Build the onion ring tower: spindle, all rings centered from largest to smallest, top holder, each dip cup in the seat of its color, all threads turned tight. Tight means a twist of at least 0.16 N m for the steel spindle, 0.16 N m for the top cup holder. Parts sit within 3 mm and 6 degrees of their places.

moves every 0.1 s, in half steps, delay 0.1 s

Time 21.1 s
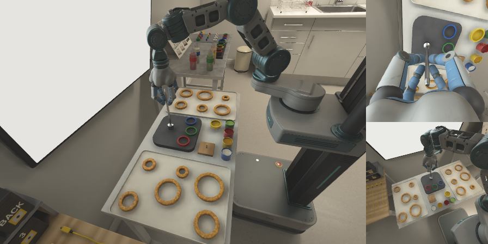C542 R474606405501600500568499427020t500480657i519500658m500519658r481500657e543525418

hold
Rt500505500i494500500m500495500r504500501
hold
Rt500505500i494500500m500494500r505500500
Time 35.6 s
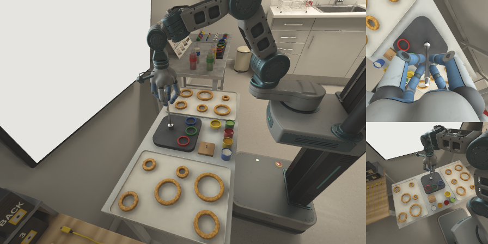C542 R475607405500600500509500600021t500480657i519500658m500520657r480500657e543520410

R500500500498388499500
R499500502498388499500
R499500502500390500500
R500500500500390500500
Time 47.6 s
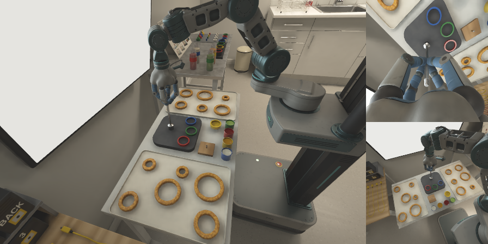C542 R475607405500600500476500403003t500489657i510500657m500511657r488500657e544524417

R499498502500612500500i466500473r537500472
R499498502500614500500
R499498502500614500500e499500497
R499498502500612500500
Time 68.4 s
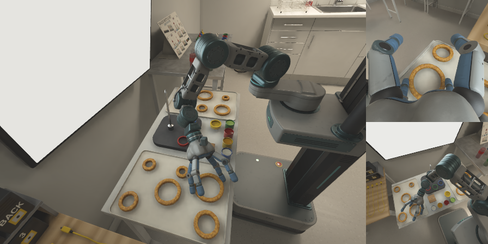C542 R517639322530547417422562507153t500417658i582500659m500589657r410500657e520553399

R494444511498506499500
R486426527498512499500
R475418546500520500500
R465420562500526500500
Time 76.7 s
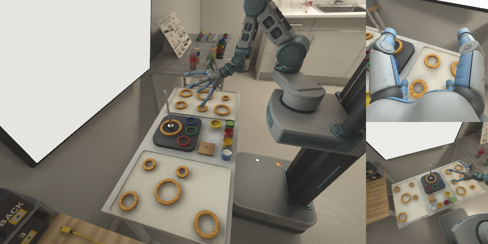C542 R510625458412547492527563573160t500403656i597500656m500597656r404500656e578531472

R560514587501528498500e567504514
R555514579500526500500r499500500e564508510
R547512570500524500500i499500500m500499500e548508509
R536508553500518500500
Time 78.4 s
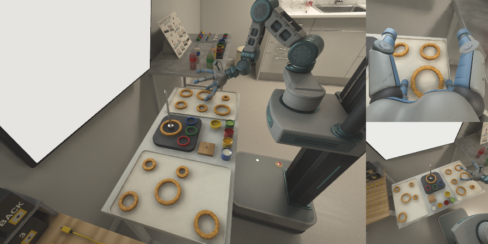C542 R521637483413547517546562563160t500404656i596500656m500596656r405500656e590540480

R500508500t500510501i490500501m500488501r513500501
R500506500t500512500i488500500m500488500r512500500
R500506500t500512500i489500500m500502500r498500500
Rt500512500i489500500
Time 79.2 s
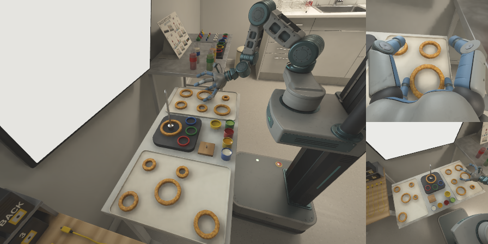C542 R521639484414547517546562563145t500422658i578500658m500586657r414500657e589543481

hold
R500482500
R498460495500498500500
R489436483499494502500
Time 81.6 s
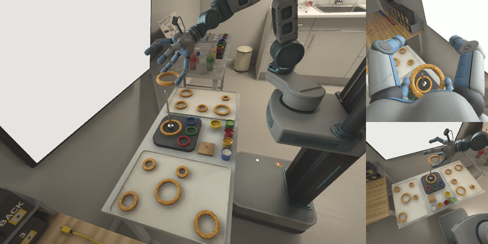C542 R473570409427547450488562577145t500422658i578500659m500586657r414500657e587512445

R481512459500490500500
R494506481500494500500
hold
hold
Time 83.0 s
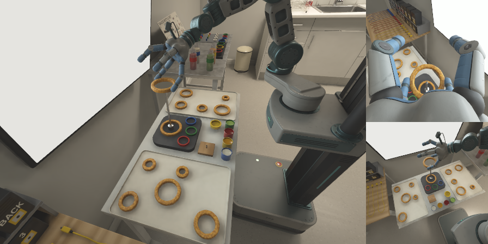C542 R470572402431547445482562576145t500422658i578500659m500586657r414500657e579515443

R502540501
R502566501
R504584501
R502600501
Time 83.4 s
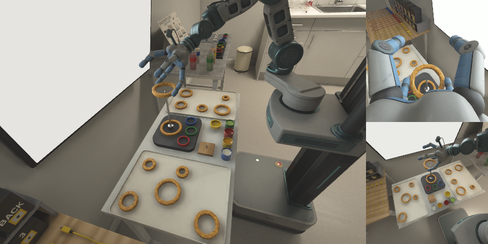C542 R470580402431547445482562576145t500422658i578500659m500586657r414500657e576517444

R502606501
R500610500
R500610500e449556507
R502610501
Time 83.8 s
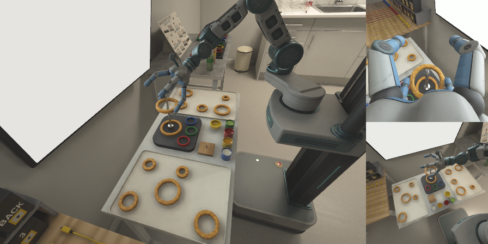C542 R470602402431547445482562576145t500422658i578500659m500586657r414500657e566524445

R502604501
R500588500
R500570500
R502546501
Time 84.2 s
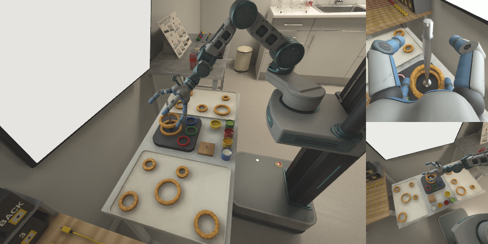C542 R470623402431547445482562576145t500422658i578500659m500586657r414500657e555537446

R502530501
R500516500
hold
hold
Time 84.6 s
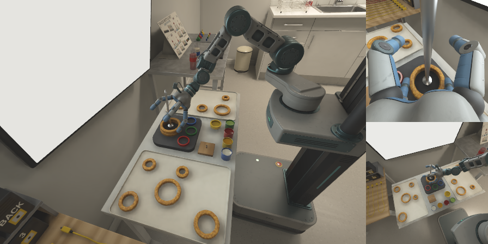C542 R471631402431547445482562576145t500422658i578500659m500586657r414500657e552542447

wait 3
Rt500496500i504500499m500497501r503500501
Rt500491500i509500499m500501501r499500501
Rt500490500i510500499m500503501r497500501
Rr497500500
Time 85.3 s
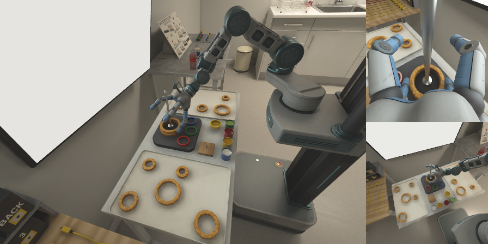C542 R470631402431547445482562576151t500417658i582500658m500587657r413500657e552542447

Rm500502500r498500500
Rm500501500
Ri501500500
hold
Rm500499500r501500500
hold
R500498500t500496500i504500500m500504500r496500500
R502486501t500494499i505500499m500506499r494500499
R504472501t500496499m500504499r496500499
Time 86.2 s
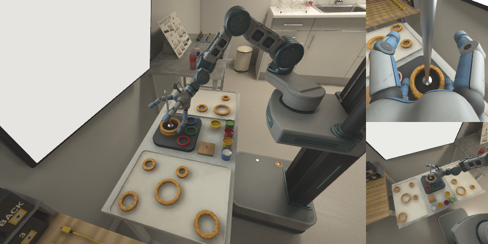C542 R470630402431547445482562576160t500410658i591500658m500591658r409500658e552542447

R518470509499498502500t500497499i503500499m500503499r497500499
R538480520500496500500t500498499m500502499
R563488533498492499500
R584490539498488499500t500501500i499500500m500499500r501500500
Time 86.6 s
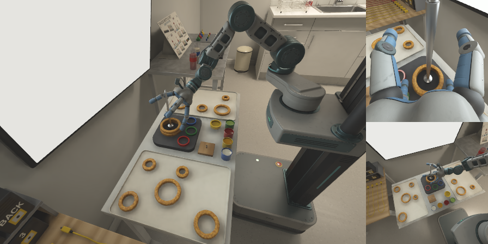C542 R474625404432547444481562576160t500404657i596500656m500596657r404500656e556538448

R597492532500484500500t500501500i499500500m500499500r501500500e558492544
R602494517500482500500e562492535
R591496488500482500500
R571498457498482499500t500501501i499500501m500499501r501500501
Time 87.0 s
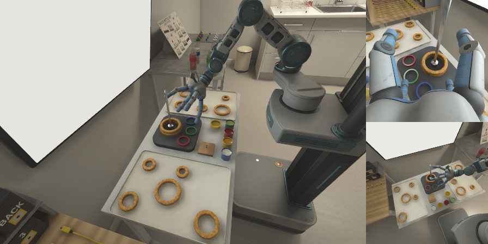C542 R494624410437547438474562574160t500405656i595500656m500595657r405500656e568535456

R542500424498484499500i497500501m500496501r503500501
R519504400498486499500i499500501m500499501r501500501
R497506389500486500500
R483508388500486500500t500501500m500501500
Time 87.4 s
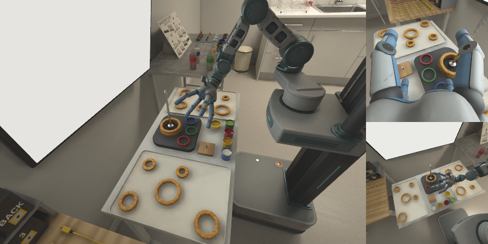C542 R504624396444546431466563570160t500406657i593500657m500593657r407500657e568534451

R471508390500486500500i499500500r501500500e454510433
R464508392500488500500i499500500r501500500e457514431
R459508394500488500500e456516433
R457508395500488500500t500501500i499500500m500499500r501500500
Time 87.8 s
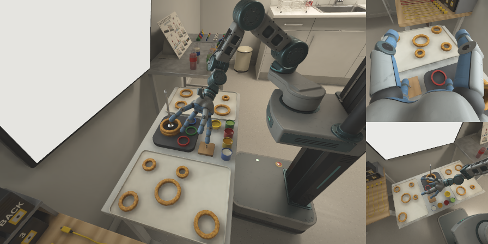C542 R499625372451547426459563566160t500407657i593500657m500594658r407500657e558536437

R454510397500488500500
R452510398500488500500
R447510398502488501500
R447508400502490501500m500499500
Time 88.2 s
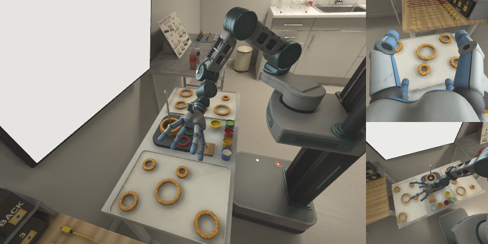C542 R490627350459547422453563562160t500408657i592500658m500593658r408500658e548540423

R448508407499490502500
R453508417499490502500e462538450
R461508437e474534461
R472504458500496500500
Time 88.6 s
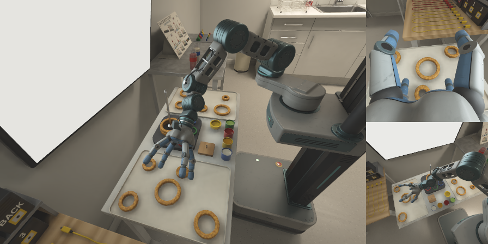C542 R479629330466547418448563558160t500408657i592500658m500591658r408500658e538547411

R486500480
R493500495
hold
R500500500
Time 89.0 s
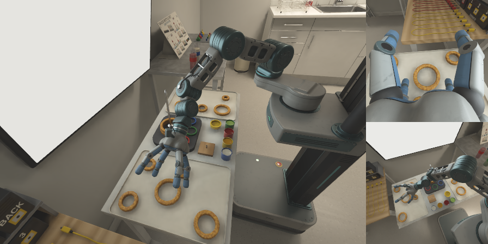C542 R475630324468547418447563557160t500408657i592500658m500591658r408500658e535550407

hold
R499504497
R496508488
R492518480
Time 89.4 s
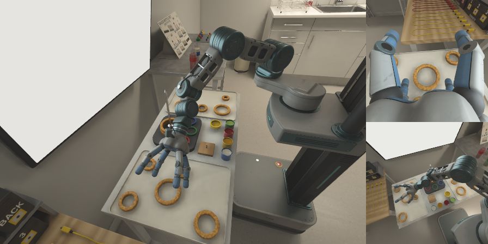C542 R475630324467547418447563557160t500408657i592500658m500591658r408500658e535551407

R490530475
R489536477
R494532487
R498522495t500510500i491500500m500491500r509500500
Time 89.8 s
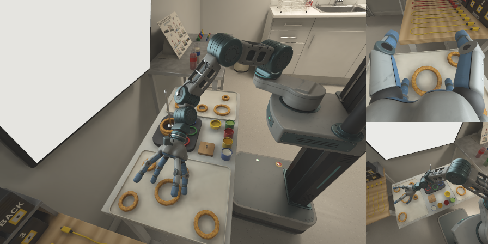C542 R474636319468547418447563557160t500408657i592500658m500591658r408500657e532556403

R500514500t500512500i488500500m500489500r512500500
R500508500t500511500i489500500m500489500r511500500
R500506500t500511500i489500500m500490500r511500500
R502504501t500512500i489500500m500502500r498500500
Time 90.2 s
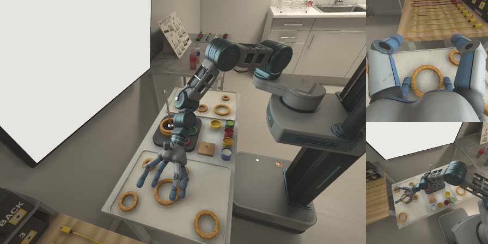C542 R473639319467547418447563557144t500420658i581500658m500582658r417500657e531558402

R502504501t500510500i489500500m500503500
Rt500499500i499500500m500494501r506500501
R500502500r508500501
Rt500499500i499500500m500489501r511500501
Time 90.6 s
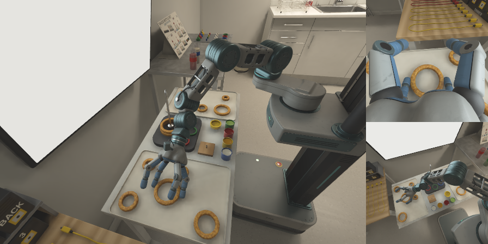C542 R473640319467547418447563557133t500431658i570500658m500583658r417500657e531559402

Rt500503500i498500500r510500501
Rt500503500r510500501
R500490500m500491501
R500474500
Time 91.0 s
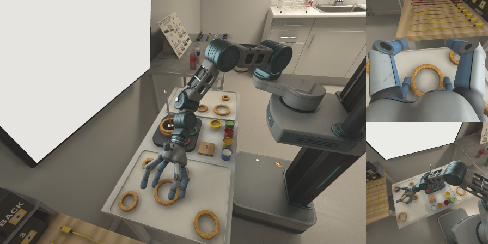C542 R473640319467547418447563557132t500430658i571500658m500581657r419500657e531559402

R499452508500502500500
R499432521502504501500
R498422540500506500500
R497422561500510500500
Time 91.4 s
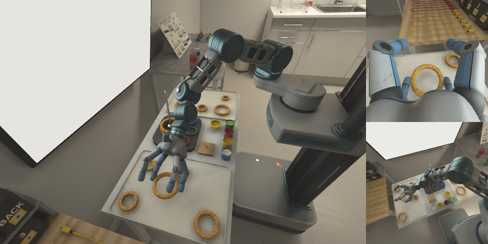C542 R473629322465547419448562558132t500430658i570500658m500581657r419500657e534551404

R497426573500514500500e549444554
R498428578500514500500e549444554
R497428580500514500500e548444551
R493428578500514500500e549450552
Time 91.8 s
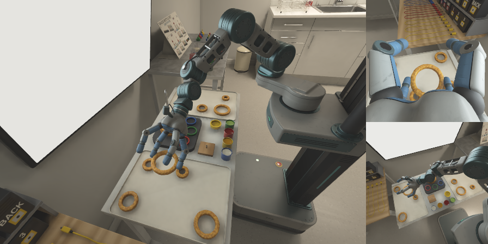C542 R473613337458547422454562563132t500430658i570500658m500581657r419500657e543539414

R496426577500514500500e553452549
R498424578500514500500
R496430575501512498500
R492426576500514500500
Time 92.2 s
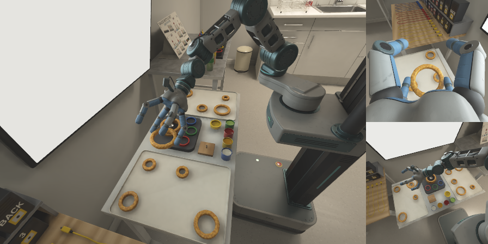C542 R472598353450547427460562567132t500430658i570500658m500581657r419500657e554528424

R495426579500514500500
R496426577500514500500
R495428575500514500500
R494428576500514500500
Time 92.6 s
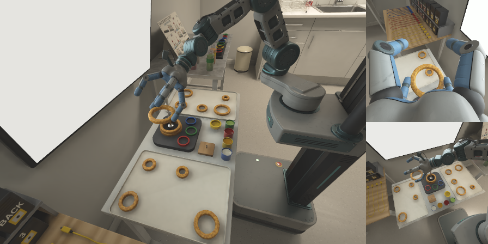C542 R470583370442547433468562571132t500430658i570500658m500581657r419500657e565520432

R496438583500514500500
R497450590500516500500
R499472591500516500500
R503492586500514500500
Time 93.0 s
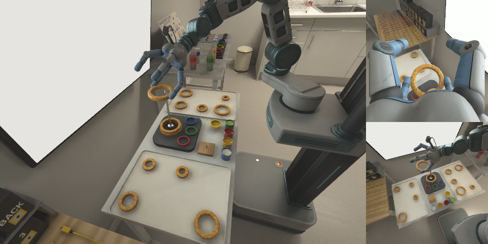C542 R469571388435546440476563574132t500430658i570500658m500581657r419500657e574516439

R505510570501512498500
R504514548500508500500
R501512526500504500500
R500506511
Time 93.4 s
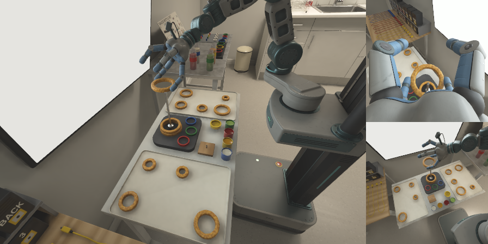C542 R470572401431547445481563576132t500430658i570500658m500581657r419500657e579515443

hold
hold
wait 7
R500502500
R502516501
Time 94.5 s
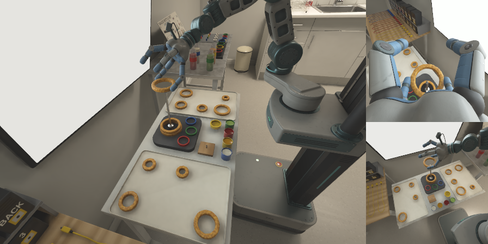C542 R470573402431547445482563576132t500430658i570500658m500581657r419500657e579515443

R502536501
R501560503e483518507
R502580501
R504594501
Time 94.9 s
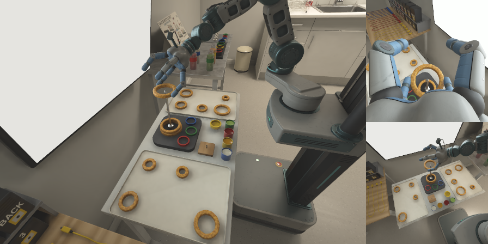C542 R470582402431547445482563576132t500430658i570500658m500581657r419500657e576517444

R502602501
R500604500
R502604501
R500602500
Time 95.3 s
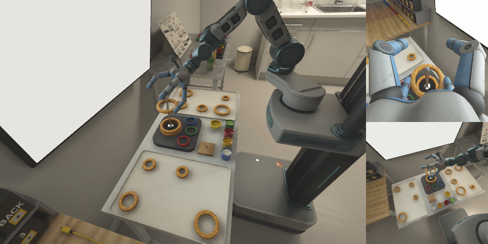C542 R471603402431547445482563576132t500430658i570500658m500581657r419500657e567524445

R500598500e451558506
R499584502e466552505
R502564501
R502542501
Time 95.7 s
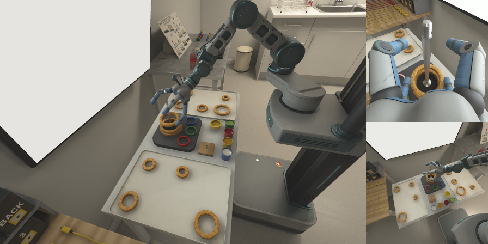C542 R471622402431547445482563576132t500431658i570500658m500581657r419500657e557536446

R500528500
R500514500
hold
hold
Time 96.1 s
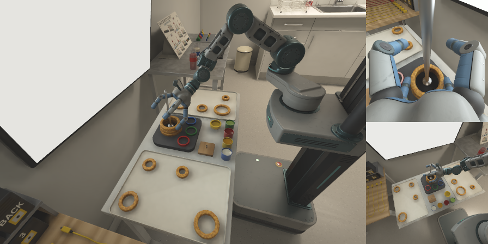C542 R471627402431547445482563576132t500430658i570500658m500581657r419500657e554540447

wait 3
Rt500497500i502500500m500493501r507500501
Rt500491500i508500500m500498501r501500501
Rt500486500i513500500m500503501r497500501
Rt500488500i512500500m500503501r496500501
Rm500503501r497500501
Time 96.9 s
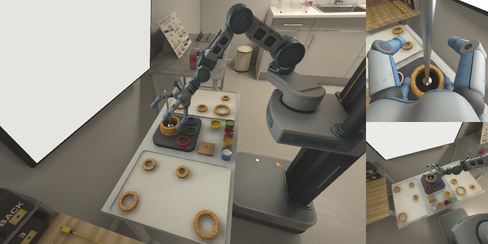C542 R471627402431547445482563576143t500421658i577500658m500583657r417500657e554540447

hold
hold
Rm500499500
Rr501500500
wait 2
R500484500t500495500i506500500m500506500r494500500
R504470501t500493500i507500500m500507500r493500500
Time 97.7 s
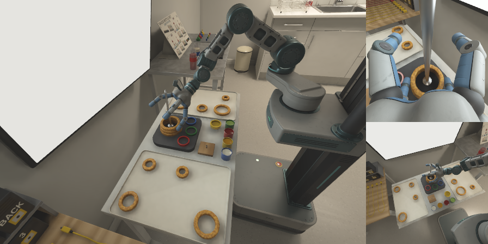C542 R471627402431547445482563576151t500415658i585500658m500585658r415500658e554540447

R520474509502502501500
R539486520t500499500r499500500
R560496534500504500500
R578502543t500499500m500499500
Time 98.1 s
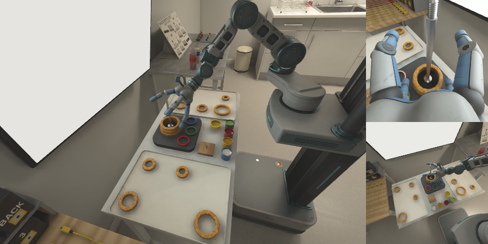C542 R475623404430547446482562577160t500408658i592500658m500592658r408500658e559536448

R591506548498504499500t500502500i496500501m500495501r504500501
R596506551500504500500t500502500i498500500m500498500r501500500
R598510552500504500500t500502501i497500501m500497501r503500501
R599512550500504500500t500501499i500500499m500501499r500500499e566502541
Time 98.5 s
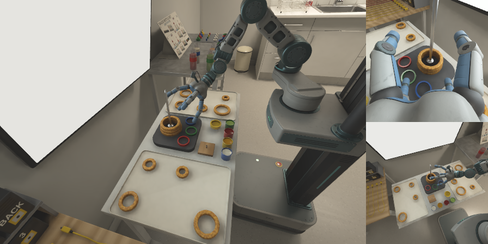C542 R493624414428547448485562577160t500410658i590500658m500589658r411500658e570533455

R598514552498504499500t500502501i498500501m500497501r503500501e569508544
R598514552498504499500t500501499i500500499m500501499r499500499
R598514552498504499500t500502501i497500501m500497501r503500501
R599514550t500500499i500500499m500500499r500500499
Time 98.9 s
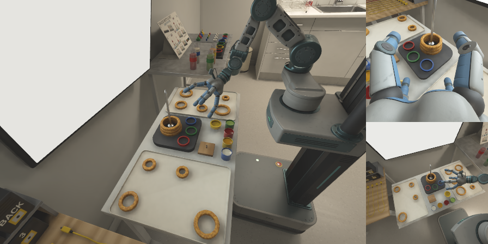C542 R514626425426547451488562578157t500412658i588500659m500588658r413500659e584534463

R598512552500504500500t500501501i498500501m500497501r503500501
R596512551500504500500t500499499i502500499m500502499r498500499
R589512547498504499500t500502501i497500501m500497501r502500501
R580510544t500500499i500500499m500501499r499500499
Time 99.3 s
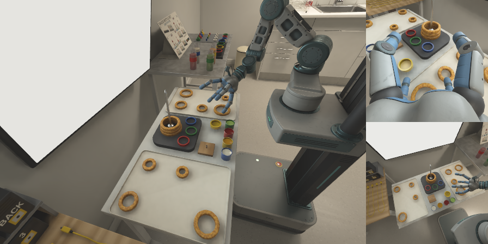C542 R534629435425547454491562578155t500412658i587500659m500586658r414500659e600536473

R561508532498502499500t500501501i497500501m500497501r503500501
R539506522t500501500
R517504511t500501500i499500500m500499500r501500500e525502501
Rt500501500i499500500m500498500r501500500
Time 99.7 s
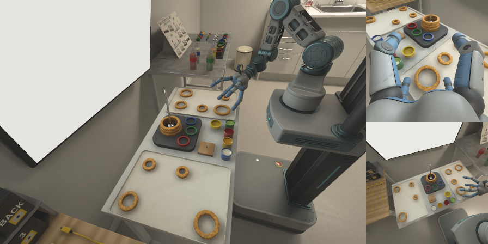C542 R547630442424546455492563578152t500413659i585500659m500585659r415500659e613538479

Ri499500500m500499500
Rt500499499i502500499m500503499r497500499
hold
R496504499
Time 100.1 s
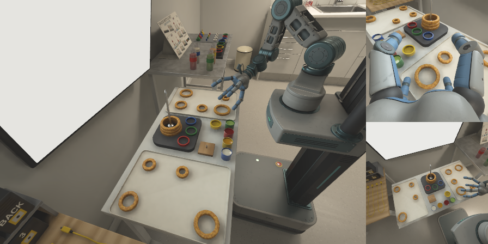C542 R548631443424547455492563578151t500414658i585500659m500584659r416500659e614538478

R487512493
R479524488
R476534485
R481536489
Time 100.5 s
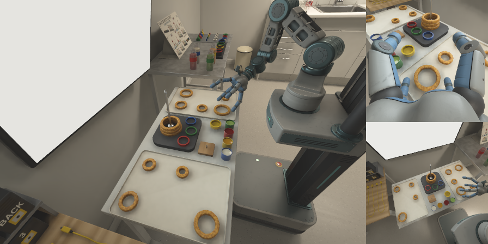C542 R546633442424547454492563577154t500413657i587500658m500586658r413500658e610541479

R489532494
R497522497t500512500i489500500m500489500r511500500
R500512500
R500506500t500511500i490500499m500490499r510500499
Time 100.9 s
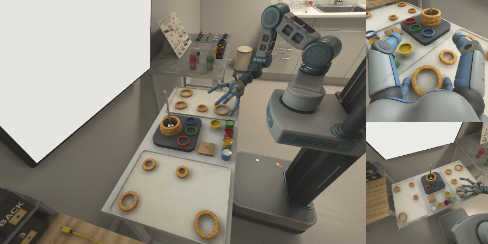C542 R543640440424546454492563577148t500417658i584500658m500584658r416500658e605547481

R500504500t500511500i490500499m500502499r497500499
Rt500512500i489500500m500503500
Rt500499500i499500500m500497501r502500501
Rt500497500i500500501m500493501r507500501
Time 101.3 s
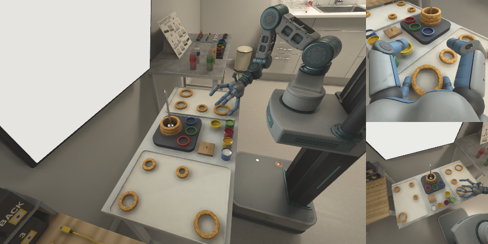C542 R543640440424546455492563577127t500433658i570500658m500579657r421500657e605548481

Rt500497500
hold
hold
R498484499
R496464499
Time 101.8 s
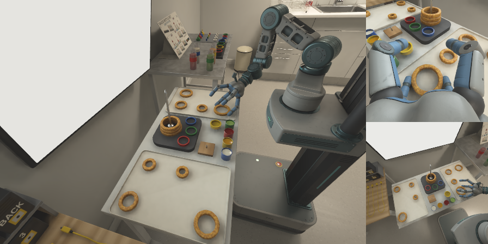C542 R543641440424547455492563578128t500430658i570500658m500577658r422500658e605548481

R487440493
R476426485
R458422476500498500500e497424442
R441424468500496500500e495430430
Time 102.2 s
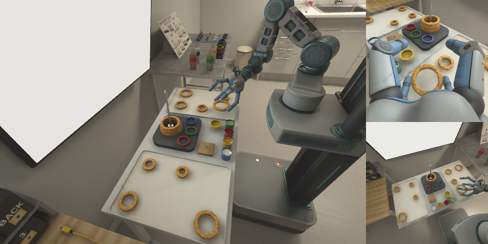C542 R540630439424547455492563578128t500430658i570500658m500577658r422500658e605537476

R434424466500496500500e495438432
R432424465500496500500
R432424465502496501500
R432424465502496501500
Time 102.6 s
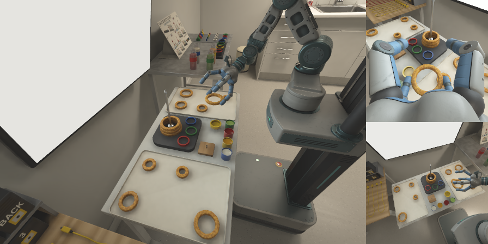C542 R527614432426547453491563577128t500430658i570500658m500577658r422500658e604523462

R432424465499496502500
R434426466
R434426466500496500500
R434424464
